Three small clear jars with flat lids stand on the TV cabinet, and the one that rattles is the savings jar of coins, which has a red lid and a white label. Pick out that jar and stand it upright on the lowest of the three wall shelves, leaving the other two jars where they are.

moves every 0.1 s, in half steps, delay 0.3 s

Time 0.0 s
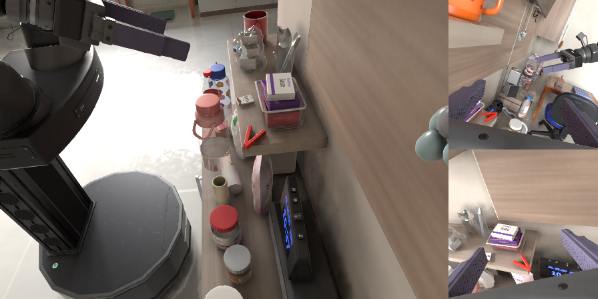C543 R476541360580551532540495409110e343479334 L469534451526513404404490473110e370515539

hold
R502512498500502504500
R508530497499506508500
R516554497497512516500
R522578496496516522500 L498498498
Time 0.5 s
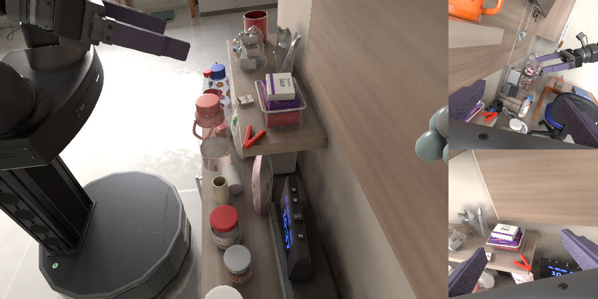C543 R477542360579552532540496408110e343478335 L469534451526513404404490473110e370515539

R522594498496518524500
R518602499496520524500
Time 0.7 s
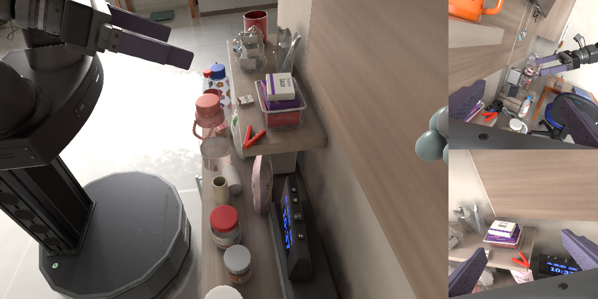C543 R478548360577557528536497407110e349475336 L469534451526513404404490473110e370515539

R514606499495522520500
R508606501497522518500
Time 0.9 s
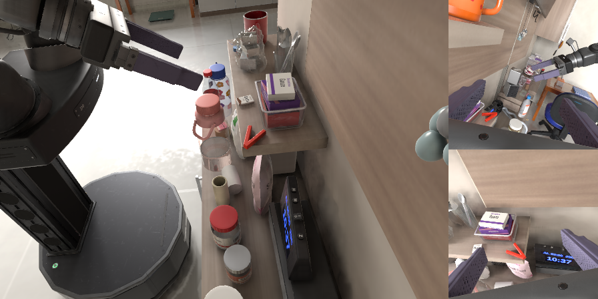C543 R481558360573564522530498405110e359470338 L469533451526513404404490472110e370515539

R502606504497520514500
R498606504499520512500
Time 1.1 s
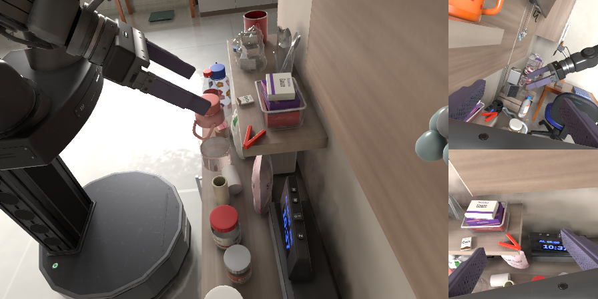C543 R483567360570569517525499403110e365469340 L469533451526513404404490472110e370515538

R495604508499522510500e613530484
R491602509498524506500e615542484
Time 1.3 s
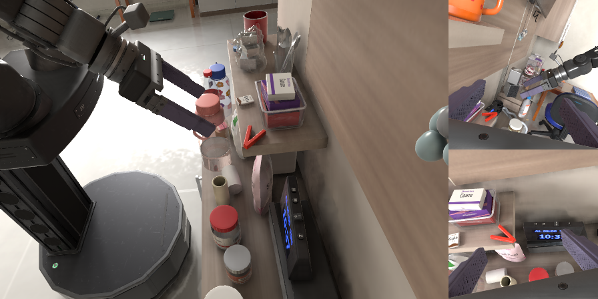C543 R484579360566574511517500401110e377468340 L469534451526513404404490472110e370515538

R486602507500524504500e617554486
R485600509502524502500
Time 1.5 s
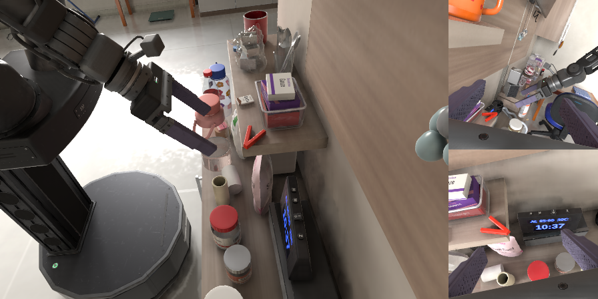C543 R483593362563578504507500400110e396472338 L469534451526513404404490472110e370515538

R482600507502526500500
R478600508502528498500
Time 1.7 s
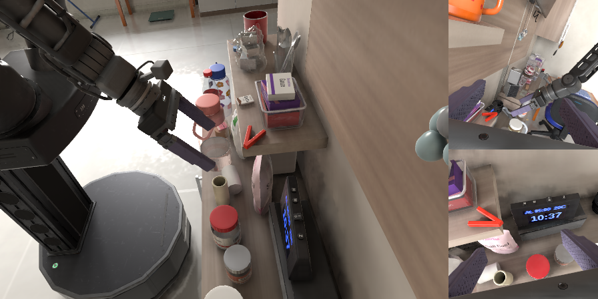C543 R482605363562579498498500400110e409477336 L469533451526513404404490472110e370515538

R476598508500530496500
R472598508500530496500
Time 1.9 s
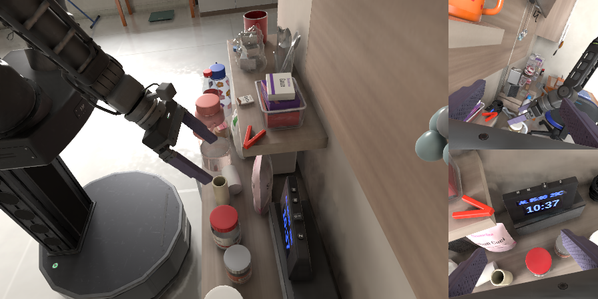C543 R480616363561579493488501401110e422486335 L469534451526513404404490472110e370515538

R472596508498528496500
R472592506496528494500e567622535
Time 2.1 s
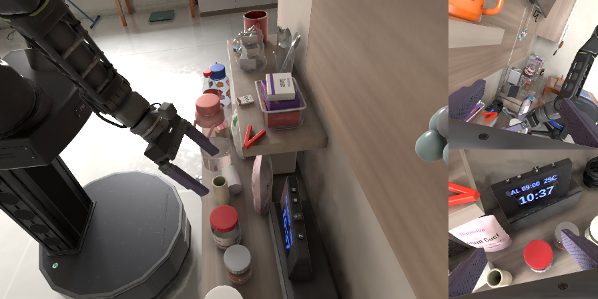C543 R478627364561578486477501403110e433498336 L469534451526513404404490472110e370515538

R474580506496524496500e549604541
R478566504498518498500
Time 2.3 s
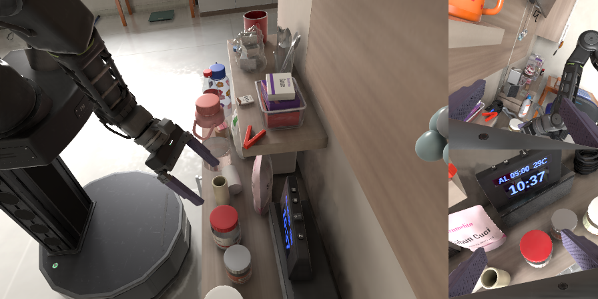C543 R475638365560578479466501406110e442512338 L469534451526513404404490472110e370515538

R484548503498514498500
R488532501498510498500
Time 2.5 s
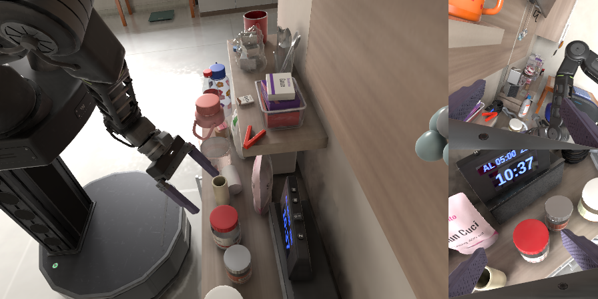C543 R473645366559576474459501409110e446519340 L469534451526513404404490472110e370515538

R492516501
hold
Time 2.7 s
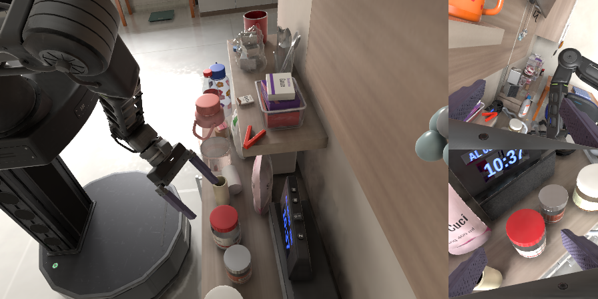C543 R471653366557576468452500412110e450531345 L469534451526513404404490472110e370515539

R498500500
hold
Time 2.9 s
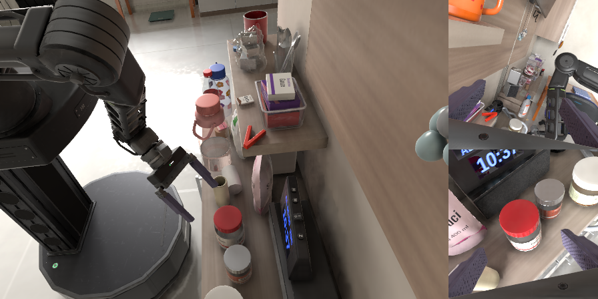C543 R470655366557575467450500413110e451534346 L469534451526513404404490473110e370515539

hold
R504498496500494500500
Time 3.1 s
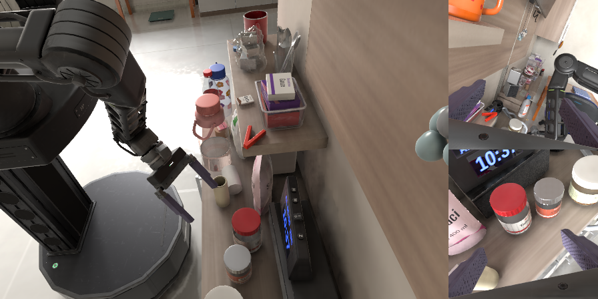C543 R470655367557575467450500413110e451534346 L469534451526513404404490473110e370515539

R509498489500486500500
R513498485500476502500
R519498481500468502500
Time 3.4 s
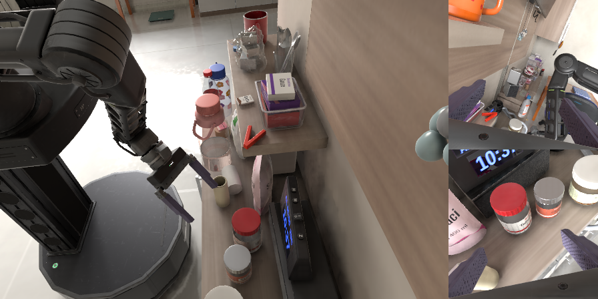C543 R470655367557575467451500413110e451534346 L469534451526513404404490473110e370515539

R521498478500464502500e481474455
R519498479502462504500e472476442
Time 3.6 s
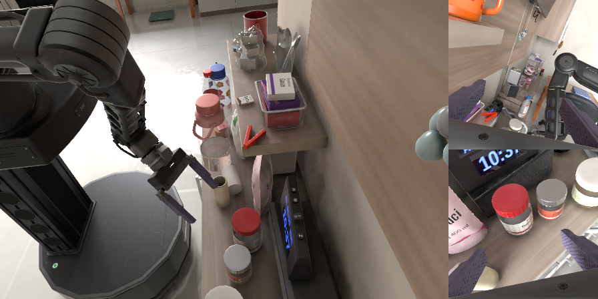C543 R472655365559575471457499410110e450532344 L469534451526513404404490473110e370515539

R519496479502462504500e473470452
R521496480500462502500e475474462
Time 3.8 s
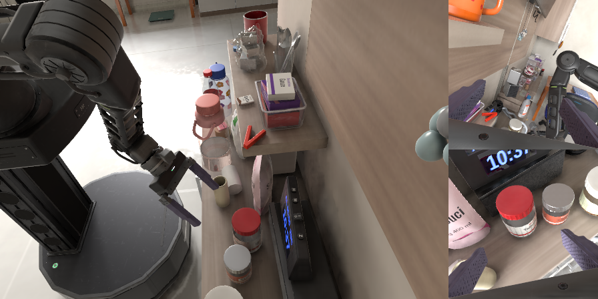C543 R474655363562576479469499405110e448529339 L469534451526513404404490473110e370515539

R521496480500464502500e478472470
R519498481500464502500
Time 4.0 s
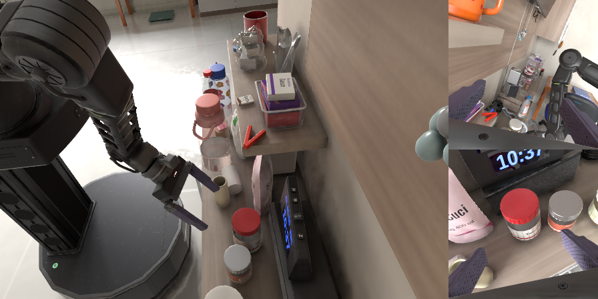C543 R476655361563577488483499401110e445526334 L469534451526513404404490473110e370515538

R519496481500464502500
R517496481502462502500
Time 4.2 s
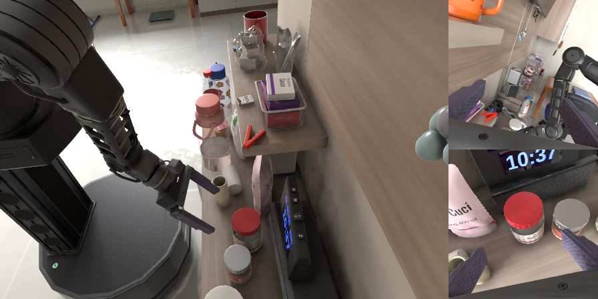C543 R479655359563577497497499400110e442523330 L469534451526513404404490473110e370515539

R517498479502462504500e458492445
R517498479500464504500e456498443
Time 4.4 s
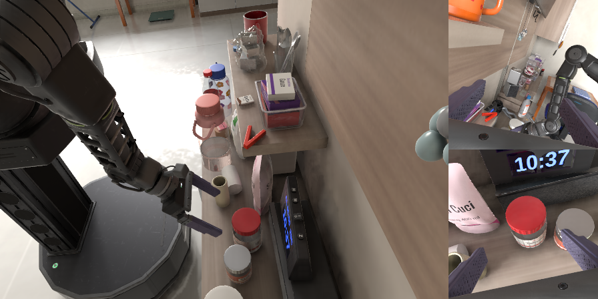C543 R480655358563578504508499400110e441522329 L469534451526513404404490473110e370515539

R517496481500464502500e454504443
R515496483502464502500e445516436
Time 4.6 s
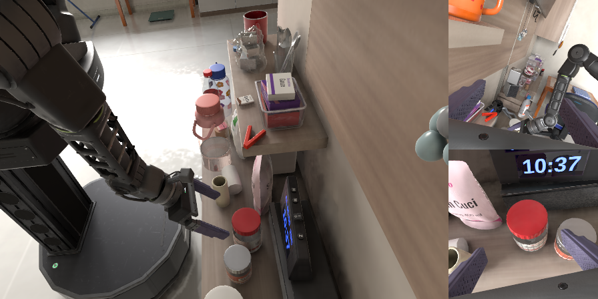C543 R483654355560578515526499403110e436519322 L469534451526513404404490473110e370515538

R513496483502470502500e443524438
R509496485500480500500e450526449
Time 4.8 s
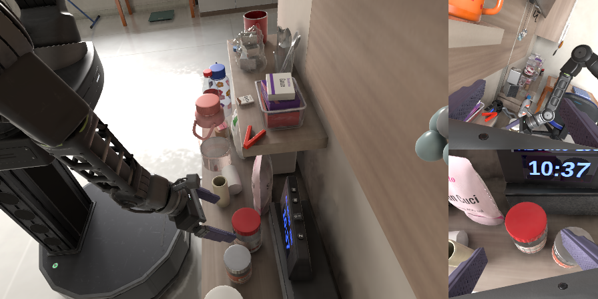C543 R484654353557579521535499406110e433519319 L469534451526513404404490473110e370515538

R505496490500488500500e466522466
Re483508485
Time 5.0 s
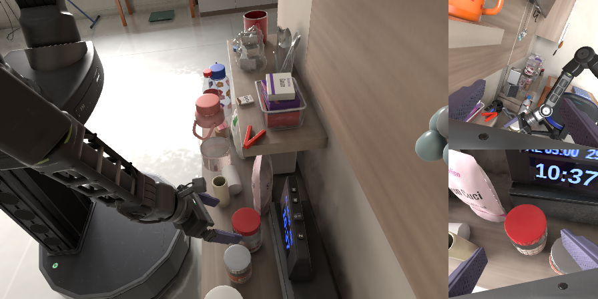C543 R486654351553580529548500412110e428521312 L469534451526513404404490473110e370515539

hold
hold
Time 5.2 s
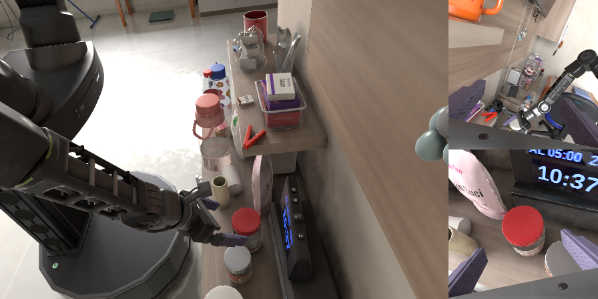C543 R487654349550580533556500417110e421524305 L469534451526513404404490473110e370515539

L498498500
hold
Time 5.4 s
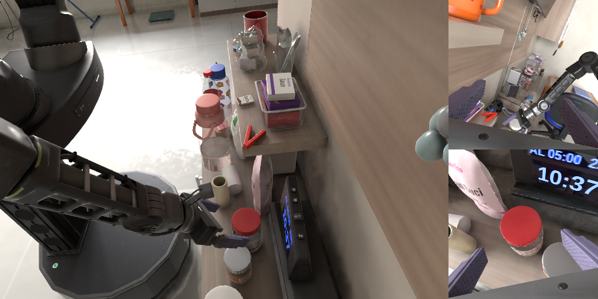C543 R487654349549580534557500418110e421524305 L469534451526513404404490473110e370515538

hold
R498498502
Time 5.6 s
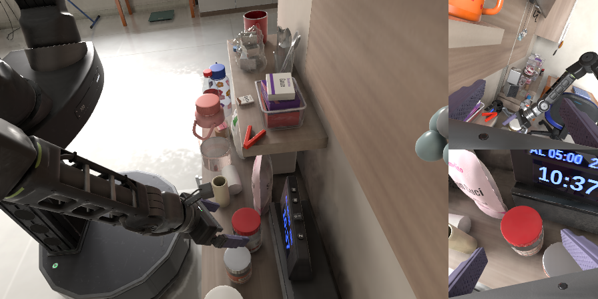C543 R487654349549580534557500418110e421524305 L469534451526513404404490473110e370515538

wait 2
R500502500500500500494
R506514506e506518500
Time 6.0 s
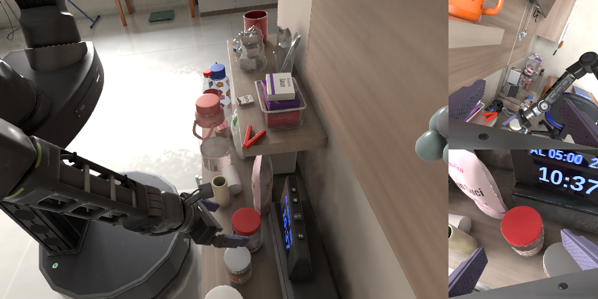C543 R487654349549580534557500418110e421524305 L469534451526513404404490473110e370515538

R517528513e514532503
R527544518e527544512
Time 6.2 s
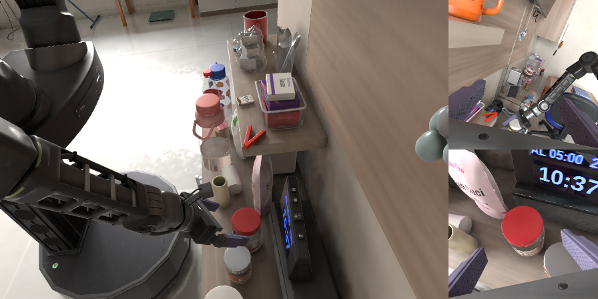C543 R487654349549580534557500418110e421524305 L469534451526513404404490473110e370515538

R532554522e535556520
R532556522
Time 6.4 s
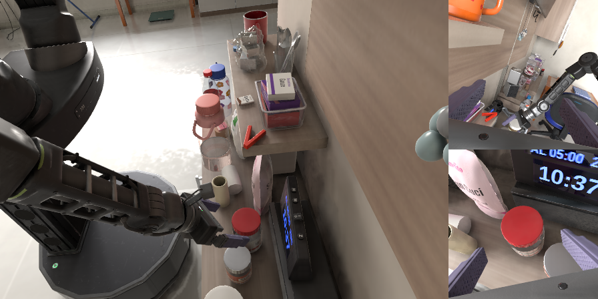C543 R488655350549580534557500418110e421526305 L469534451526513404404490473110e370515538

R531552520
R525544516
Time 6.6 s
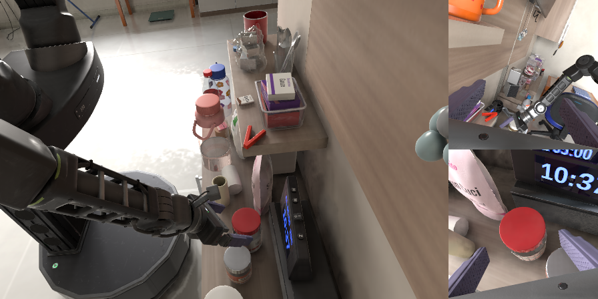C543 R491660352549580535557501418104e424531306 L469534451526513404404490473110e370515538

R521534515500500498488
R515524509
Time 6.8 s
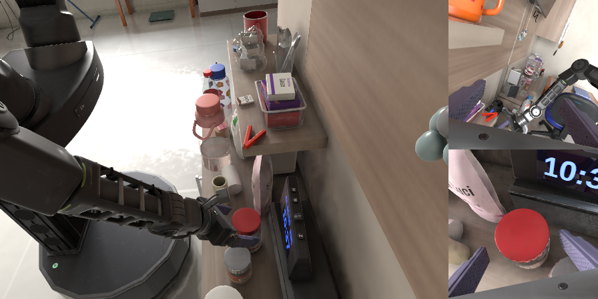C543 R495666355549580535557501418104e427538308 L469533451526513404404490473110e370515539

R508516505
R504506502
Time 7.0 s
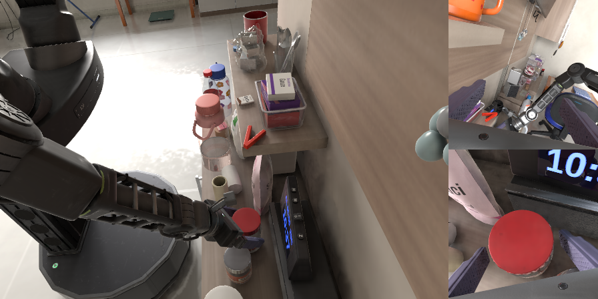C543 R498672357549580535557501418104e429544310 L469534451526513404404490472110e370515539

hold
hold
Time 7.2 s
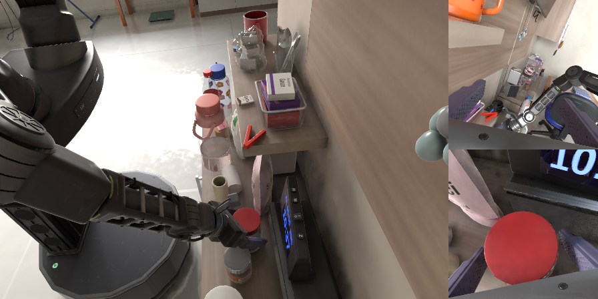C543 R500675358550580535557500418104e430549311 L469534451526513404404490473110e370515539

R498498500500500500460
R498498500500500500460
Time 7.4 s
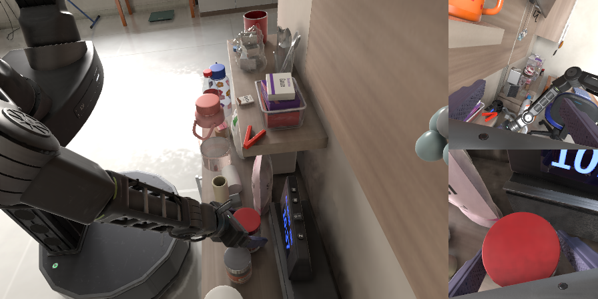C543 R500676358550580535557500418092e430549312 L469534451526513404404490473110e370515539

R500498500500500500460
R500498500500500500490
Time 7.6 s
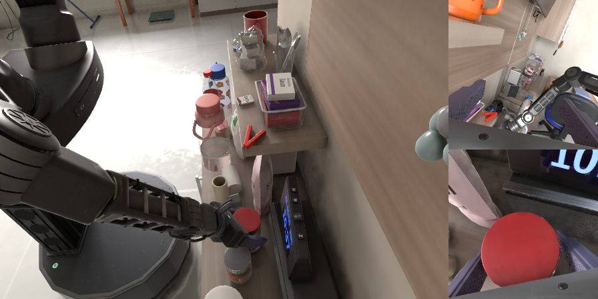C543 R500676358550580535557500418087e430549312 L469534451526513404404490473110e370515539

R500498500500500500490
R500498500500500500490
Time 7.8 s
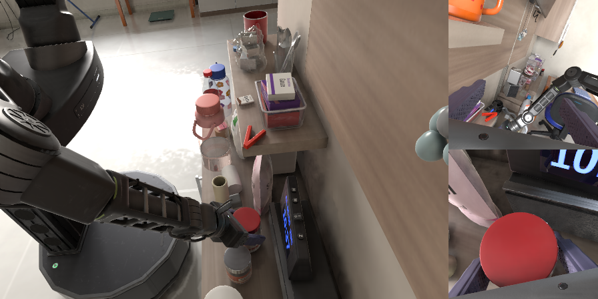C543 R500676358550580535557500418079e430549312 L469534451526513404404490473110e370515539

hold
hold
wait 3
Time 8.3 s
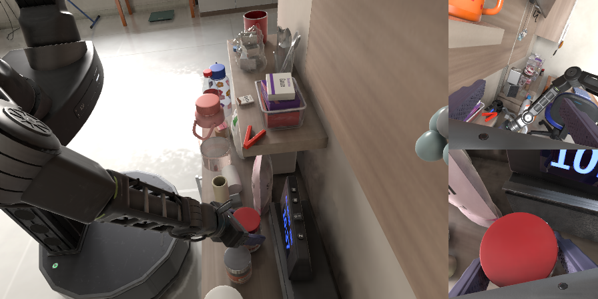C543 R500676358549580535557500418079e431549312 L469534451526513404404490473110e370515539

hold
hold
hold
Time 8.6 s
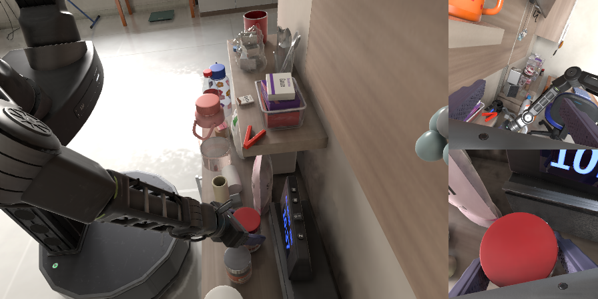C543 R501676358550580535557500418079e431549312 L469534451526513404404490473110e370515539

hold
R490480507500504500500
R483462513500510500500
R477438522500514500500
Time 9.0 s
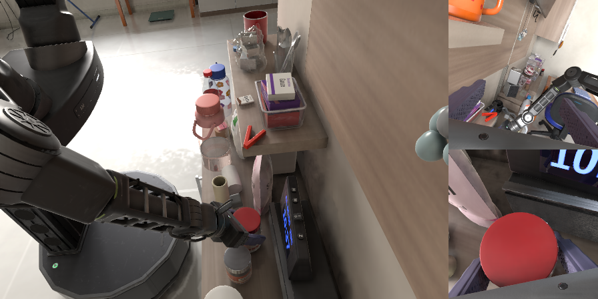C543 R501676358549580535557500418079e431549312 L469534451526513404404490473110e370515539

R468420528500518500500e534398552
R466410532498522500500e526392558
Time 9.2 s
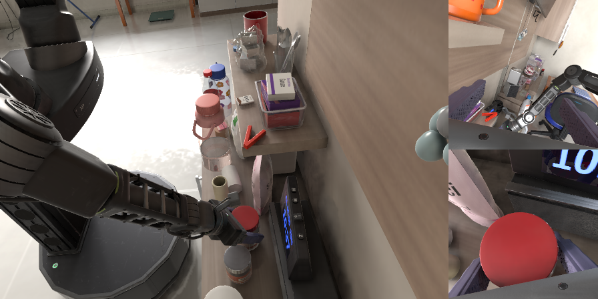C543 R499672359551580533554500416079e434542314 L469534451526513404404490473110e370515539

R467408538500522500500e514402555
R469410542500522500500
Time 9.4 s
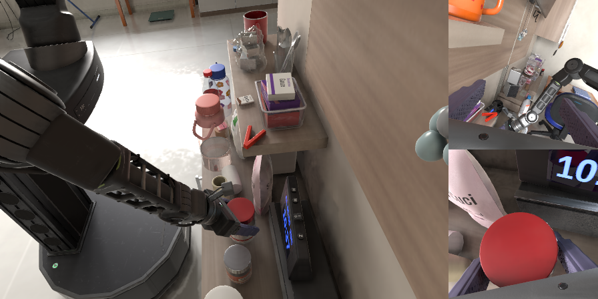C543 R495664362553580529548500412079e437531320 L469534451526513404404490473110e370515539

R471410542500522500500
R473412544500522500500
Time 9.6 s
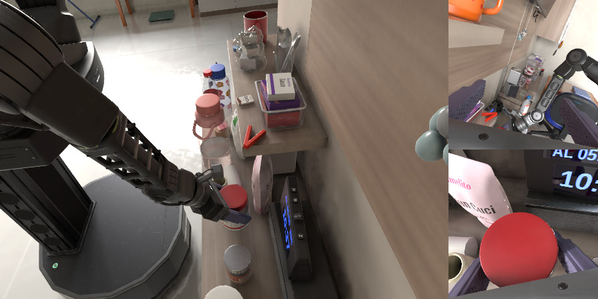C543 R492654366555580524540500408079e439520326 L469533451526513404404490473110e370515538

R475410548500522500500
R478412552500520500500
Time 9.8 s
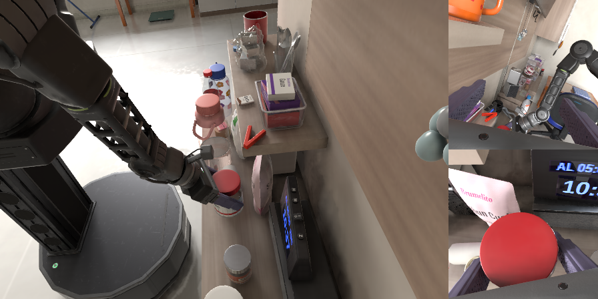C543 R489645371557580519532500405079e439511332 L469534451526513404404490473110e370515539

R480412556500518500500e468424564
R484414559500516500500e463428565
